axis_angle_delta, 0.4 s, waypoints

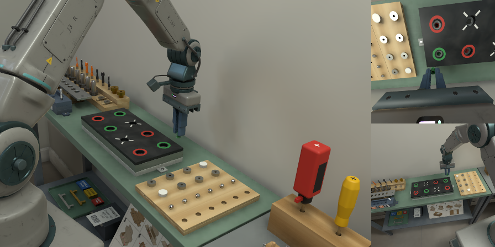R 599 74 92, 0 0 -100, 24 97 0, 11. Base. Camera -146 -526 552, 72 56 -42, 63 -77 6

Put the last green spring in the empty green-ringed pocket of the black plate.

position: 1.6 16.1 0.0; rotation: 0.97 -0.14 0.18 0.1; gripper: 0.7
base: 0.0 0.0 0.0
